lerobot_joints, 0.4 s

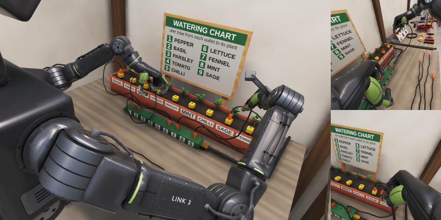R joints 48 44 -8 83 68 -73 12, 611 -346 270, 23 49 -84, 97 -1 26, 1, tips 15 34 124, 16 56 125, 7 45 62, -10 43 56, -22 42 51. L joints 62 20 -45 95 71 -78 26, 496 -31 229, -25 -36 -90, -77 64 -4, 26, tips 16 -18 107, 16 -75 108, 7 -44 74, -10 -41 66, -21 -39 60. Torso joints 415. Base. Camera -97 -470 664, 70 45 -56, 58 -81 8
{"right_j1.pos": 48.1, "right_j2.pos": 44.3, "right_j3.pos": -7.7, "right_j4.pos": 82.7, "right_j5.pos": 68.3, "right_j6.pos": -72.7, "right_j7.pos": 12.3, "right_grip.pos": 1, "right_thumb_x.pos": 14.7, "right_thumb_y.pos": 34.2, "right_thumb_z.pos": 124.5, "right_index_x.pos": 16.2, "right_index_y.pos": 56.2, "right_index_z.pos": 125.5, "right_middle_x.pos": 6.6, "right_middle_y.pos": 44.8, "right_middle_z.pos": 62.5, "right_ring_x.pos": -10.1, "right_ring_y.pos": 43.1, "right_ring_z.pos": 55.6, "right_little_x.pos": -21.8, "right_little_y.pos": 41.7, "right_little_z.pos": 50.7, "left_j1.pos": 62.0, "left_j2.pos": 20.0, "left_j3.pos": -44.9, "left_j4.pos": 94.6, "left_j5.pos": 71.4, "left_j6.pos": -77.8, "left_j7.pos": 25.8, "left_grip.pos": 27, "left_thumb_x.pos": 16.3, "left_thumb_y.pos": -18.4, "left_thumb_z.pos": 106.5, "left_index_x.pos": 16.5, "left_index_y.pos": -75.4, "left_index_z.pos": 107.8, "left_middle_x.pos": 6.6, "left_middle_y.pos": -43.7, "left_middle_z.pos": 74.5, "left_ring_x.pos": -9.8, "left_ring_y.pos": -40.6, "left_ring_z.pos": 66.5, "left_little_x.pos": -21.1, "left_little_y.pos": -38.8, "left_little_z.pos": 59.9, "t1.pos": 414.7, "forward.pos": 0.0, "left.pos": 0.0, "turn_left.pos": 0.0}

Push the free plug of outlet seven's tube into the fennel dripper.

{"right_j1.pos": 70.3, "right_j2.pos": 34.5, "right_j3.pos": -19.9, "right_j4.pos": 51.7, "right_j5.pos": 56.4, "right_j6.pos": -73.6, "right_j7.pos": 10.2, "right_grip.pos": 0, "right_thumb_x.pos": 17.7, "right_thumb_y.pos": 56.0, "right_thumb_z.pos": 116.5, "right_index_x.pos": 19.5, "right_index_y.pos": 37.4, "right_index_z.pos": 117.6, "right_middle_x.pos": 6.6, "right_middle_y.pos": 44.8, "right_middle_z.pos": 62.3, "right_ring_x.pos": -10.3, "right_ring_y.pos": 43.4, "right_ring_z.pos": 55.4, "right_little_x.pos": -21.4, "right_little_y.pos": 41.7, "right_little_z.pos": 50.7, "left_j1.pos": 62.0, "left_j2.pos": 20.0, "left_j3.pos": -44.9, "left_j4.pos": 94.8, "left_j5.pos": 71.5, "left_j6.pos": -77.9, "left_j7.pos": 25.8, "left_grip.pos": 28, "left_thumb_x.pos": 16.6, "left_thumb_y.pos": -17.9, "left_thumb_z.pos": 106.1, "left_index_x.pos": 16.5, "left_index_y.pos": -75.5, "left_index_z.pos": 107.9, "left_middle_x.pos": 6.6, "left_middle_y.pos": -43.7, "left_middle_z.pos": 73.7, "left_ring_x.pos": -9.8, "left_ring_y.pos": -40.7, "left_ring_z.pos": 66.5, "left_little_x.pos": -20.9, "left_little_y.pos": -38.7, "left_little_z.pos": 59.9, "t1.pos": 414.7, "forward.pos": 0.1, "left.pos": 0.0, "turn_left.pos": 0.0}
